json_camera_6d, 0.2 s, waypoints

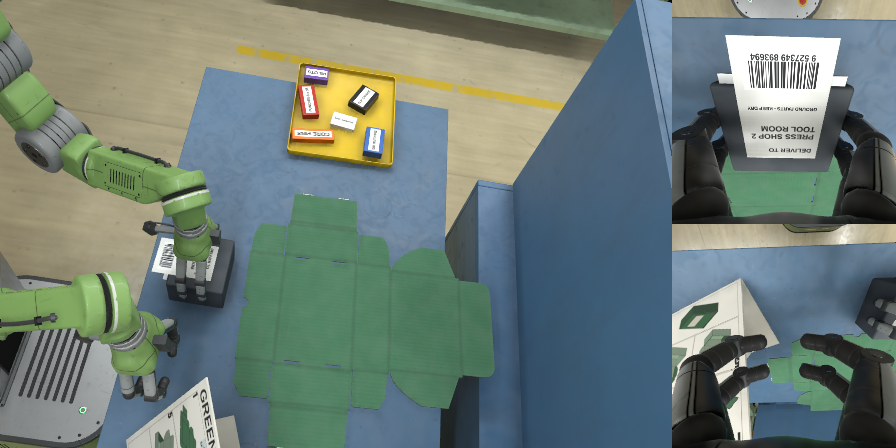R -288 235 1072, 8 52 85, 11 -85 51, 32, tips 18 -24 131, 18 24 131, -18 24 131, -18 -24 131. L -267 79 1298, -7 51 86, 12 -85 52, 113, tips 18 63 148, 18 -67 146, -18 -67 146, -18 62 148. Base. Camera 2064, 13 -50 -85
{"right": {"position": [-0.288, 0.235, 1.072], "rotation": [-0.991, -0.057, 0.123, 0.113, -0.850, 0.514], "gripper": 0.032, "thumb": [0.018, -0.024, 0.131], "index": [0.018, 0.024, 0.131], "middle": [-0.018, 0.024, 0.131], "ring": [-0.018, -0.024, 0.131]}, "left": {"position": [-0.267, 0.079, 1.298], "rotation": [-0.990, -0.137, 0.006, 0.121, -0.847, 0.518], "gripper": 0.113, "thumb": [0.018, 0.063, 0.148], "index": [0.018, -0.067, 0.146], "middle": [-0.018, -0.067, 0.146], "ring": [-0.018, 0.062, 0.148]}, "base": [0.000, 0.000, 0.000]}

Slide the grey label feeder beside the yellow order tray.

{"right": {"position": [-0.288, 0.235, 1.072], "rotation": [-0.991, -0.058, 0.123, 0.113, -0.850, 0.515], "gripper": 0.032, "thumb": [0.018, -0.024, 0.131], "index": [0.018, 0.024, 0.130], "middle": [-0.018, 0.024, 0.130], "ring": [-0.018, -0.024, 0.130]}, "left": {"position": [-0.262, 0.040, 1.323], "rotation": [-0.991, -0.134, 0.001, 0.115, -0.849, 0.515], "gripper": 0.098, "thumb": [0.018, 0.022, 0.148], "index": [0.018, 0.000, 0.139], "middle": [-0.018, 0.000, 0.140], "ring": [-0.018, 0.002, 0.141]}, "base": [0.000, 0.000, 0.000]}
